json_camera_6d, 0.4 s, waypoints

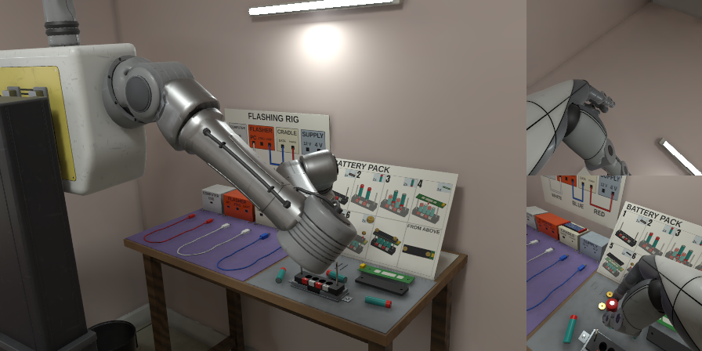R 114 125 1323, -27 86 43, 50 -26 83, 5, tips 16 36 134, 17 66 136, 7 48 68, -11 46 60. L -427 -362 1582, 91 -31 28, 41 56 -72, 104, tips 9 10 133, 25 -112 135, 7 -113 135, -11 -113 131. Base. Camera 662, -6 -96 -27
{"right": {"position": [0.114, 0.125, 1.323], "rotation": [-0.824, -0.439, 0.359, 0.497, -0.256, 0.829], "gripper": 0.005, "thumb": [0.016, 0.036, 0.134], "index": [0.017, 0.066, 0.136], "middle": [0.007, 0.048, 0.068], "ring": [-0.011, 0.046, 0.060]}, "left": {"position": [-0.427, -0.362, 1.582], "rotation": [-0.067, -0.771, -0.634, 0.413, 0.556, -0.721], "gripper": 0.104, "thumb": [0.009, 0.010, 0.133], "index": [0.025, -0.112, 0.135], "middle": [0.007, -0.113, 0.135], "ring": [-0.011, -0.113, 0.131]}, "base": [0.000, 0.000, 0.000]}

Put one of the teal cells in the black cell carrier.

{"right": {"position": [0.123, 0.192, 1.323], "rotation": [-0.667, -0.637, 0.387, 0.646, -0.235, 0.726], "gripper": 0.000, "thumb": [0.018, 0.050, 0.130], "index": [0.019, 0.051, 0.131], "middle": [0.007, 0.048, 0.068], "ring": [-0.011, 0.046, 0.060]}, "left": {"position": [-0.427, -0.362, 1.581], "rotation": [-0.067, -0.770, -0.634, 0.415, 0.556, -0.720], "gripper": 0.104, "thumb": [0.009, 0.010, 0.133], "index": [0.025, -0.112, 0.135], "middle": [0.007, -0.113, 0.135], "ring": [-0.011, -0.113, 0.131]}, "base": [0.000, 0.000, 0.000]}
